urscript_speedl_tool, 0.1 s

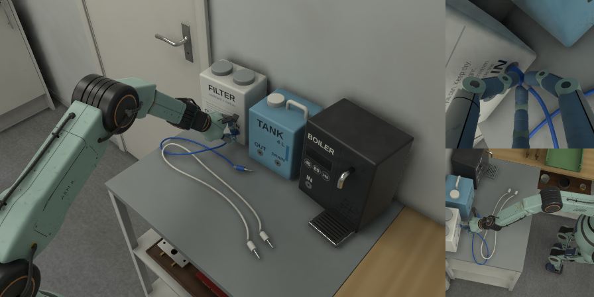R -11 883 1014, 53 71 46, -37 68 -63, 9, tips 0 -9 145, 10 9 146, -11 10 146. Camera 943, -3 68 73, 100 4 0

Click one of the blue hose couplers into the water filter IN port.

speedl(in_tool([-0.010, -0.005, 0.007, 0.01, 0.71, -0.67]), a=5)
rq_move(255)
set_thumb([0.000, 0.000, 0.000])
set_index([0.000, 0.000, 0.000])
set_middle([0.000, 0.000, 0.000])
